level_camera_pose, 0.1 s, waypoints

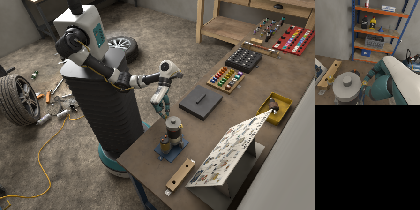R -37 768 643, 22 86 -45, -78 -12 -61, 1, tips 14 35 125, 16 58 125, 7 45 63, -10 43 56, -22 42 51. Base. Camera 970, -7 73 68, 100 10 0
R491692411522586455422488439001t500500500i500500500m500500500r500500500l500500500 B500500500

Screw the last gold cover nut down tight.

R491692410522596481471488405007t500495500i499504500r500499500l501499501 B499500500
